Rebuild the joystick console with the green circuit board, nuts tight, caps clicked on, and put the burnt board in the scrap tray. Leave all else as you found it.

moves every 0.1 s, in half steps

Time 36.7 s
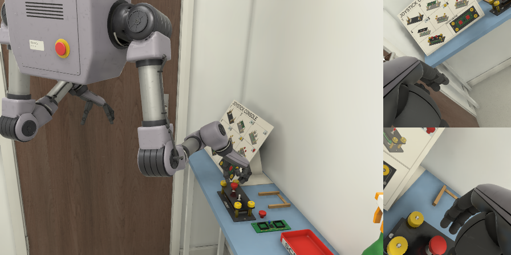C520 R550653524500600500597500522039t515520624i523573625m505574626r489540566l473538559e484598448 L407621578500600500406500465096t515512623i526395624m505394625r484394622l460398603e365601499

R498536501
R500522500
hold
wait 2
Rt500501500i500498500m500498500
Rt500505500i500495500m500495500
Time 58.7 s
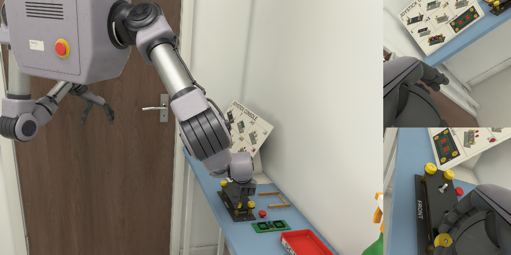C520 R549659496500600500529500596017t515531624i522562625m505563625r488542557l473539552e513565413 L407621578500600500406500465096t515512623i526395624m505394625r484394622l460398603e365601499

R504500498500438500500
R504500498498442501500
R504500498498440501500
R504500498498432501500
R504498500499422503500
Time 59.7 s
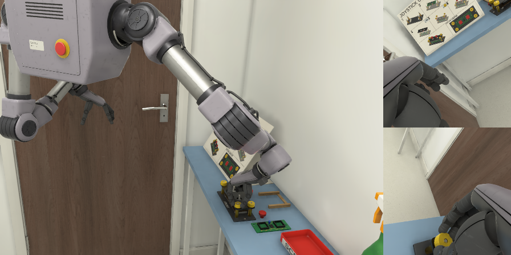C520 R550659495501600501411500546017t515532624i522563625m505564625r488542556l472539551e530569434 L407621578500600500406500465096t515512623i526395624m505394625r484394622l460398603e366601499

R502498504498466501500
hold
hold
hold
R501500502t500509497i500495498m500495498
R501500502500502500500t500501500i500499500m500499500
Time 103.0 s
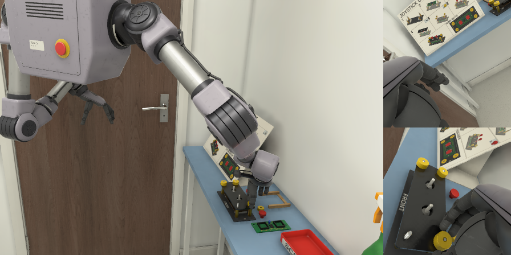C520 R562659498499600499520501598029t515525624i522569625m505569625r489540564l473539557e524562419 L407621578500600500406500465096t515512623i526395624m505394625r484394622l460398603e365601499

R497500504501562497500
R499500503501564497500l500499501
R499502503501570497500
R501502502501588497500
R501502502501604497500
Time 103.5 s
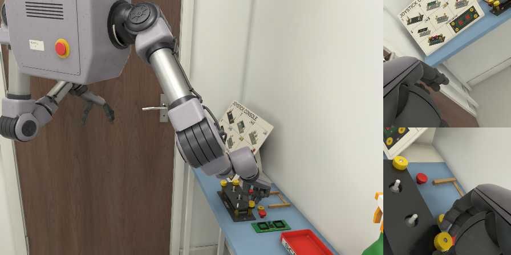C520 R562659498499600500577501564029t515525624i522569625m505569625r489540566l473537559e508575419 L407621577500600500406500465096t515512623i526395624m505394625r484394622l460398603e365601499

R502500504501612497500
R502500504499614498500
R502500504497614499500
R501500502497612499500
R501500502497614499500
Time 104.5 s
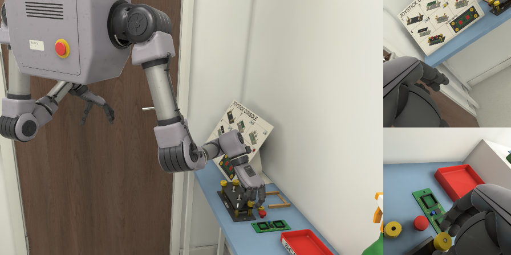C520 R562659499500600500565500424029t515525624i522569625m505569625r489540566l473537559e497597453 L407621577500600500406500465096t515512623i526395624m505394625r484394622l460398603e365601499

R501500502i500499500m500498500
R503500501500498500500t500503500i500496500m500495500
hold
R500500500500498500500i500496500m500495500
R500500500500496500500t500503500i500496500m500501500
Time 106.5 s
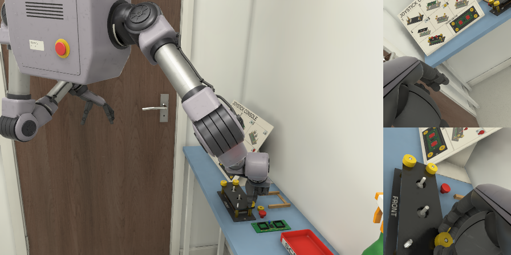C520 R562659498500600500528500596017t516531623i522563625m505563625r488541557l473538553e521564418 L407621578500600500406500465096t515512623i526395624m505394625r484394622l460398603e365601499

R504498498500440500500
R503498496500438500500
R504498498498434501500i499490497r500501499l500501499
R502498499499430503500
R502498499499424503500
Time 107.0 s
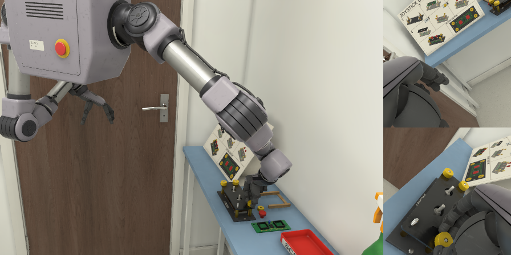C520 R562659498501600500469501595017t516532623i522563625m505564625r488543556l472540551e532560427 L407621578500600500406500465096t515512623i526395624m505394625r484394622l460398603e365601499

R503498501499418503500
R503498501499420503500
R503498501498418501500
R503498501498414501500
R503498501498432501500
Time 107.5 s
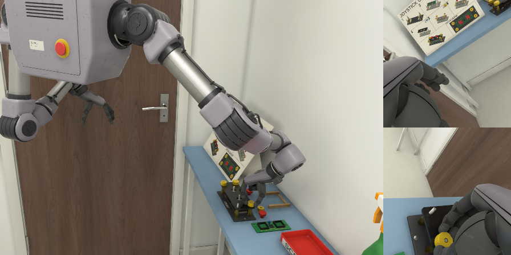C520 R562659498501600501412500547017t516532623i522563625m505564625r488543556l472540551e532573444 L407621578500600500406500465096t515512623i526395624m505394625r484394622l460398603e366601499

R501498502498462501500
hold
Rt500513496i499491497m500494498
Rt500510497i499493498m500496499
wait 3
R501498502
hold
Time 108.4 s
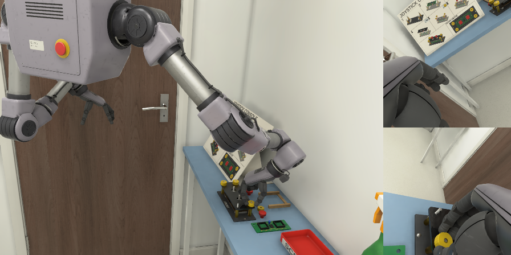C520 R562659498500600500405500532017t516531624i522563625m505564625r488543556l472540551e531575449 L407621577500600500406500465096t515512623i526395624m505394625r484394622l460398603e365601499

hold
Rt500506499i500496499m500497499
R501498502500502500500t500501500i500499500m500499500
Rt500499500i500501500m500501500
R500498500500510500500
R500498500500550500500t500499500i500501500m500501500
R500500500502590499500i500501500m500502500
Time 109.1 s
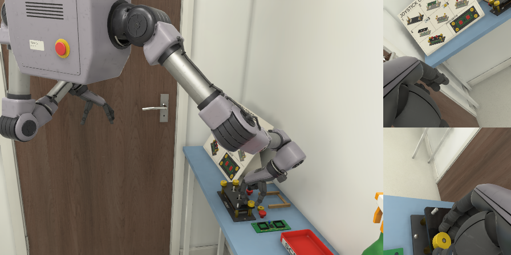C520 R562659498500600500412500548022t516528624i522565626m505565625r488543556l472540551e532573444 L407621578500600500406500465096t515512623i526395624m505394625r484394622l460398603e365601499

R499500498502608499500t500497500i500504500m500504500
R499500498500610500500
R497500499502590499500
R498500501502576499500m500501500r500498505l500499504
R497502499502568499500t500499500r500499505
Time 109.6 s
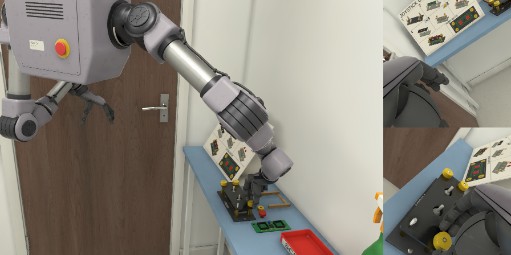C520 R562659498500600498482502598028t516526624i522569626m505569625r488542557l472540552e532559425 L407621578500600500406500465096t515512623i526395624m505394625r484394622l460398603e365601499

R498500501502562499500r500499505l500499504
R496500502504558498500r500499505l500499504
R499500503504558498500r500499505l500499504
R498500501502562499500r500499504l500499503
R499500503501564497500
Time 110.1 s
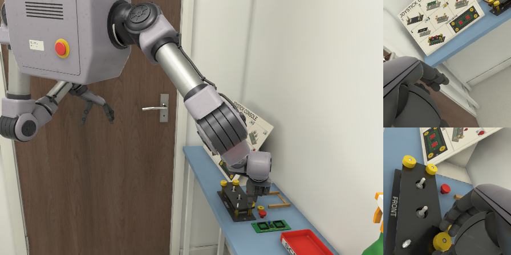C520 R562659498499600500538501593029t516525624i522569626m505569625r489540565l473538559e519565418 L407621578500600500406500465096t515512623i526395624m505394625r484394622l460398603e365601499

R499502503501568497500
R499504503499584498500
R501502502499602498500
R500500504501612497500
R502500504499614498500
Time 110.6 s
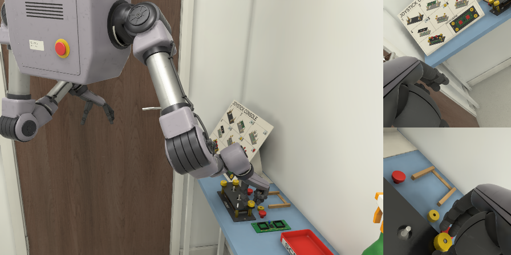C520 R562659499499600500594501534029t516525624i522569626m505569625r489540566l473538559e501582423 L407621578500600500406500465096t515512623i526395624m505394625r484394622l460398603e365601499

R503500501499616498500
R501500502497614499500
R501500502497612499500
R501498502497612499500
R500498500496574500500
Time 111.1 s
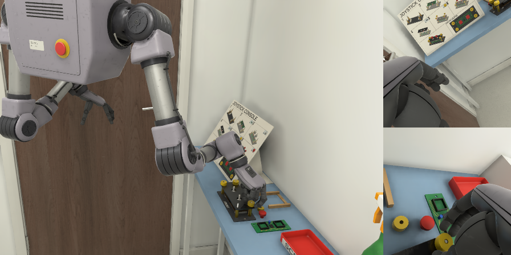C520 R563659499500600502575501434029t516525624i522569626m505569625r489540566l473538559e496596449 L407621578500600500406500465096t515512623i526395624m505394625r484394622l460398603e366601499

R500500500496530500500
hold
R499502498498500501500
Ri500498500m500499500
Rt499504500i500495500m500495500
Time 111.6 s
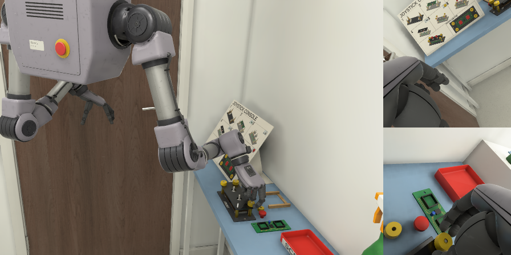C520 R563659499500600500566500424028t516525624i522568626m505568625r489540566l473538559e497597454 L407621578500600500406500465096t515512623i526395624m505394625r484394622l460398603e365601499

R500500500500498500500i499494500
Rt500504500i499494500m500495500
R500500500500496500500t500504500i499494500m500499500
R498500501i500499499
R498500501501494502500t501504499i500496499m500497499
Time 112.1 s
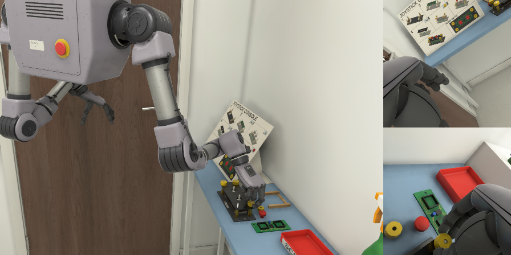C520 R563659499500600500568500426020t515529624i522564626m505565626r489540566l473538559e497597453 L407621578500600500406500465096t515512623i526395624m505394625r484394622l460398603e365601499

R498500501501462502500t501511497i499492497m500493497r500500498l500500498
R498500501500420500500t501512496i499490497m500491496r500500497
R497500499500400500500t501513496i499490497l500500497
R497500499500394500500t501514496i499490497m500492497r500500497
R497500499502390499500t501516495i499489497m500491497r500500497l500500498
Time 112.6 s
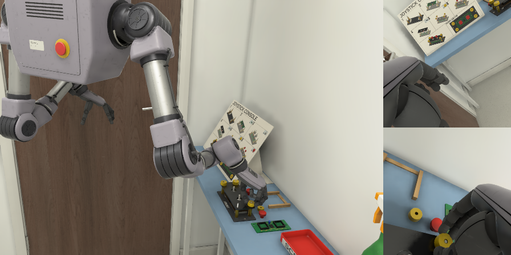C520 R562659499500600499600500497017t515530624i522562625m505563625r489540562l473538556e495591435 L407621578500600500406500465096t515512623i526395624m505394625r484394622l460398603e365601499

R498498496503392501500t501517494l500500498
R498498496501390502500r500500497l500500498
R498500496501392502500i499489496l500501498
R498500496503402501500
R500498496503414501500r500501498l500501498
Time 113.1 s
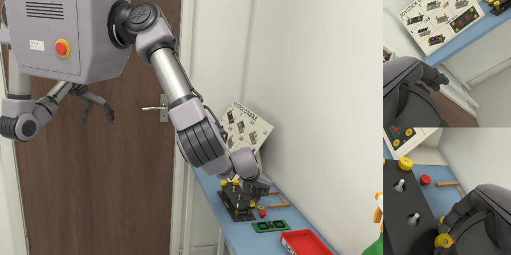C520 R562659499501600499560500580017t515531624i522562625m505563625r489540558l473539553e510573418 L407621578500600500406500465096t515512623i526395624m505394625r484394622l460398603e365601499

R501498497501426502500
R503500496501434502500
R503500496500440500500r500501499l500501499
R503500496498442501500
R503500496498442501500
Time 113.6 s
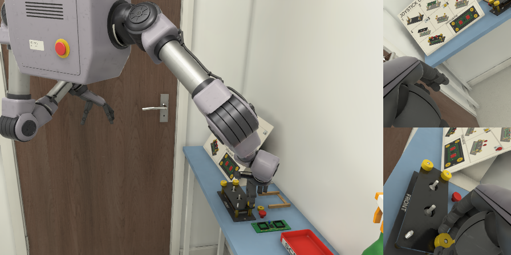C520 R562659498501600500504500600017t515531623i522562625m505563625r488542556l472540551e526560420 L407621578500600500406500465096t515512623i526395624m505394625r484394622l460398603e365601499

R503500496498440501500
R504500498499432503500
R504498498499424503500
R504498498499420503500
R504498498499420503500
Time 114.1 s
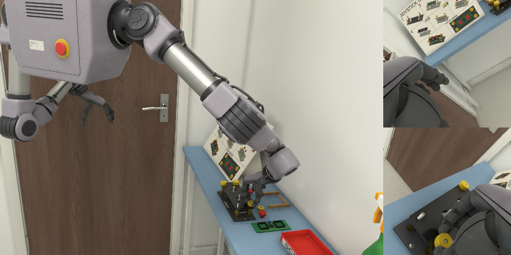C520 R562659498501600501441500581017t515531623i522562625m505563625r488542556l472540551e533563431 L407621578500600500406500465096t515512623i526395624m505394625r484394622l460398603e366601499

R504498500498420501500
R504500500498416501500
R504498500498420501500
R503498501498450501500
R503498501498482501500
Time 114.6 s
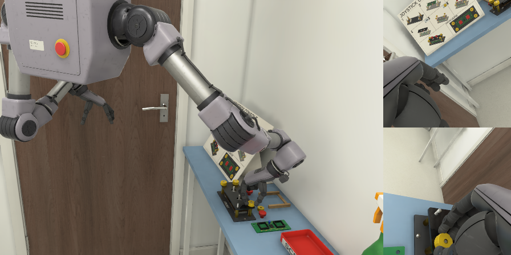C520 R562659498500600501405500532017t515531623i522562625m505563625r488542556l472540551e531575447 L407621578500600500406500465096t515512623i526395624m505394625r484394622l460398603e366601499

hold
hold
Rt501513496i499492497m500493497r500501500
R501500502499502498500t500504499i500497499m500498499
Rt500499500i500501500m500501500r500499500
R503498501500510500500r500499500
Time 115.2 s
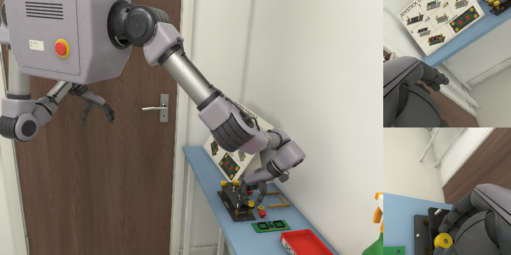C520 R562659498500600500405500533019t515530624i522563625m505564625r488543556l472540551e531575448 L407621577500600500406500465096t515512623i526395624m505394625r484394622l460398603e365601499

R501500502500546500500t500499500i500501500m500501500
R500500500500586500500
R499500498500604500500t500497500i500502500m500503500
R499500498502604499500t500496500i500503500m500504500
R498500501502590499500t500497500i500503500
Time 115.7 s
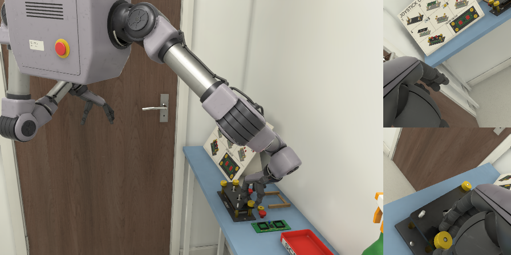C520 R562659498501600499451501587026t515526624i522567626m505567625r488542556l472540551e533563431 L407621578500600500406500465096t515512623i526395624m505394625r484394622l460398603e365601499

R498500501502576499500t500499500i500503499
R498500501502570499500i500501500r500500501l500500501
R496500502502566499500i500501500r500499505l500499504
R496500502502560499500t500499500r500499505l500499504
R496500502502560499500r500499506l500499505
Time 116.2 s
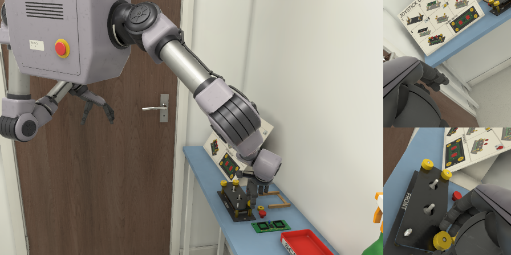C520 R562659498500600498513502599029t515525624i522569626m505569625r489541560l473539554e526561420 L407621578500600500406500465096t515512623i526395624m505394625r484394622l460398603e365601499

R496500502502562499500t500499501r500499505l500499504
R497500504502562499500l500499504
R499502503501568497500r500500502
R498502501501580497500r500500501
R499502503501590497500
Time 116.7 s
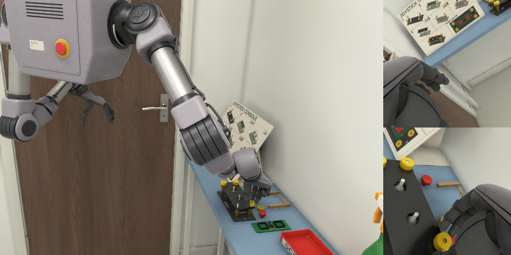C520 R562659499499600499570501571030t515524625i522569626m505569625r489540565l473538559e510573418 L407621578500600500406500465096t515512623i526395624m505394625r484394622l460398603e365601499

R502502504499598498500
R502500504499606498500
R501500502499608498500
R501500502499608498500
R501500502497608499500
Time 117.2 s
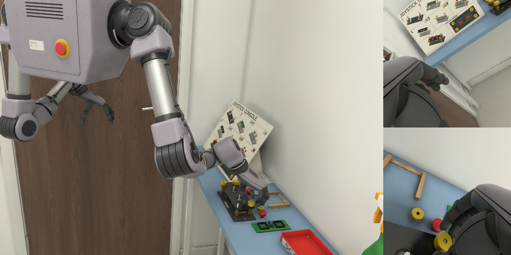C520 R562659499499600501598501482030t515524625i522569626m505569625r489540566l473538559e496591435 L407621577500600500406500465096t515512623i526395624m505394625r484394622l460398603e366601499

R501500502497596499500
R500500500497558499500
hold
hold
R498500501498502501500
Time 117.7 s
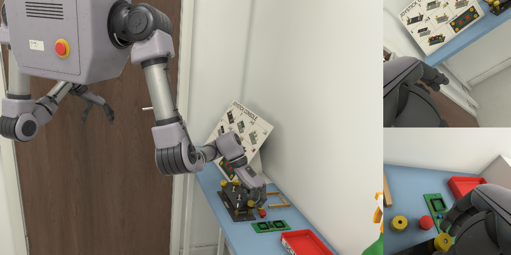C520 R562659499500600500581500441030t515524625i522569626m505569625r489540566l473538559e495596447 L407621577500600500406500465096t515512623i526395624m505394625r484394622l460398603e365601499

hold
hold
hold
hold
R501500497
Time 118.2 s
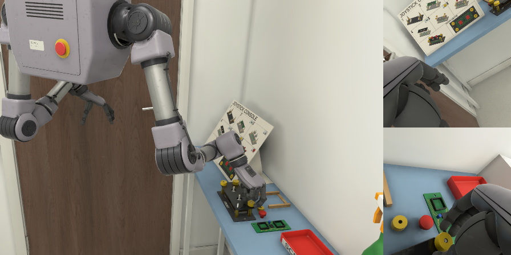C520 R562659499500600500580500440030t515524625i522569626m505569625r489540566l473538559e495596448 L407621578500600500406500465096t515512623i526395624m505394625r484394622l460398603e365601499

hold
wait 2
Rt500503500i500497500m500498500
R498502501500498500500t500506500i499494500m500495500
Rt500506500m500495500
R500500500500498500500t500506500i499494500m500495500
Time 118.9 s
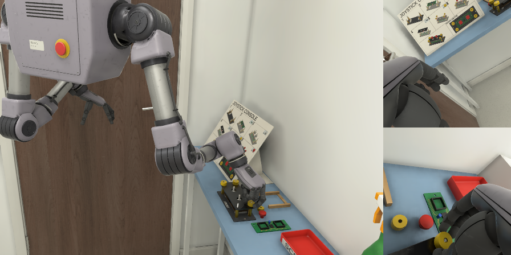C520 R562659499500600500581500441021t515529625i522565626m505565625r489540566l473538559e495596448 L407621578500600500406500465096t515512623i526395624m505394625r484394622l460398603e365601499

R501500502500496500500t500502500i500499500m500499500
Rt501508497i500495498m500496498l500500499
R498500501500488500500t502516495i499492497m500493497r500500497l500500497
R500500500500446500500t502520493i499489496m500490496
R499500498500406500500r500500497
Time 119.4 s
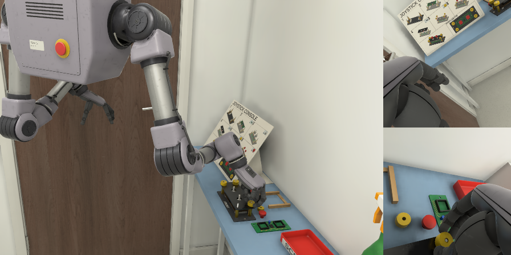C520 R562659499499600500590500457017t515531624i522563625m505564625r489540563l473538557e495595443 L407621578500600500406500465096t515512623i526395624m505394625r484394622l460398603e365601499

R499498498502390499500i499490497r500500497l500500498
R499498498502388499500l500500498
R499498498503386501500r500500497l500500498
R499498498501388502500r500501497l500501498
R499498498501400502500
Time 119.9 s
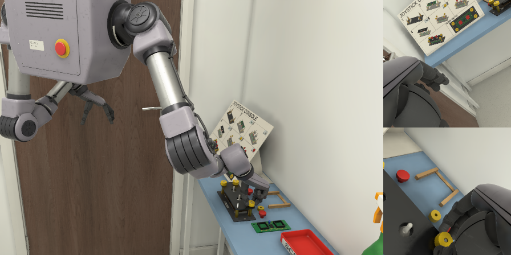C520 R562659499500600499582501557017t516531624i522563625m505563625r489540559l473538554e505577420 L407621577500600500406500465096t515512623i526395624m505394625r484394622l460398603e365601499

R499498498503414501500r500501498l500501498
R502498499503422501500
R502500499501432502500r500501498l500501498
R502500499501438502500
R501500497500442500500
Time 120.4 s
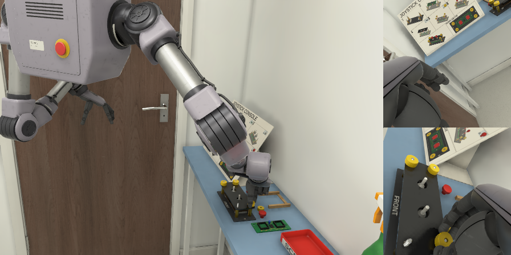C520 R562659498500600500525500597017t516531624i522563625m505563625r488542556l472540551e522564419 L407621578500600500406500465096t515512623i526395624m505394625r484394622l460398603e365601499

R501500497498442501500
R502498499499440503500
R500498500499436503500
R500498500499426503500
R500496500499418503500
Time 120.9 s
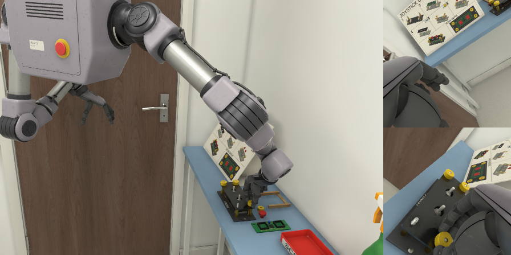C520 R562659498501600500466500594017t516532624i522563625m505563625r488542556l472540551e533560427 L407621578500600500406500465096t515512623i526395624m505394625r484394622l460398603e365601499

R500496500499414503500
R500498500498416501500
R500498500498414501500
R500498500496414502500t500518494r500501500l500501500
R501498502496442502500
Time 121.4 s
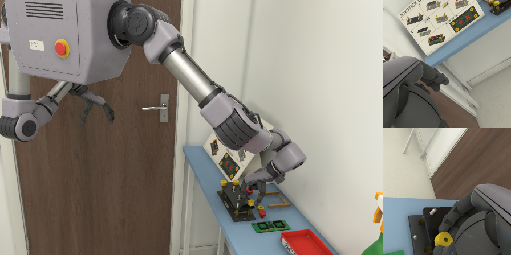C520 R562658498501600501409500541017t515532624i522563625m505563625r488542556l472540551e532573444 L407621578500600500406500465096t515512623i526395624m505394625r484394622l460398603e366601499

R498498501496478502500
hold
Rt501516495i499491498m500492497
R500498500t501512496i500493498m500493497
R500486500
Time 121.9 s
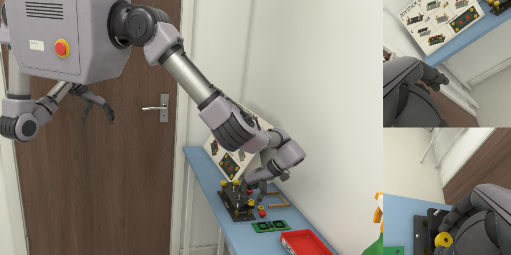C520 R562658498500600500405500532017t514531624i522563626m505564625r488543556l472541551e532575448 L407621578500600500406500465096t515512623i526395624m505394625r484394622l460398603e365601499

R497474499500502500500
R482474487500524500500t501514496
R461486473500550500500
R449496468500564500500t501516495i500493498
R452502473501568502500t502518495i499492498m500492497
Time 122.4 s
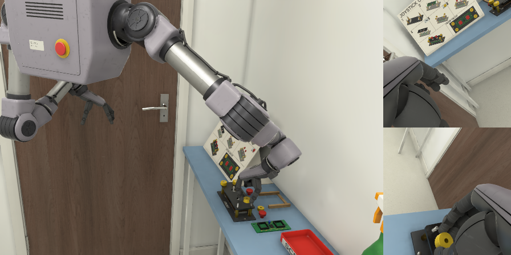C520 R556654494501600499419501559017t514531624i522563625m505563625r488543556l472541551e535559431 L407621577500600500406500465096t515512623i526395624m505394625r484394622l460398603e365601499

R456504476503572501500t502520494i499491497m500491496
R463506476503570501500t502519494
R471506479501560502500i499490497
R478506484500546500500
R481506485500540500500
